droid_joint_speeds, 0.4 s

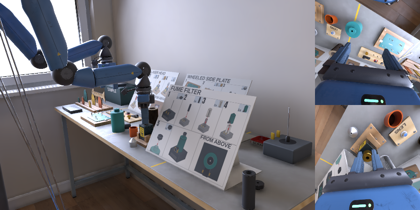R joints 22 6 87 0 -93 28, 444 -365 865, 0 0 -100, 77 63 0, 26. L joints -32 25 82 0 -107 32, 505 -53 991, 0 0 -100, 0 100 0, 94. Torso joints 803. Base. Camera -408 -1196 1208, 73 65 -23, 65 -76 -5

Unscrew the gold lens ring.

[0.00, 0.01, -0.01, 0.00, -0.02, -2.08, 0.83, 0.00, 0.00, 0.00, 0.00, 0.00, 0.00, 0.00, 0.000, 0.000, 0.000, 0.000]
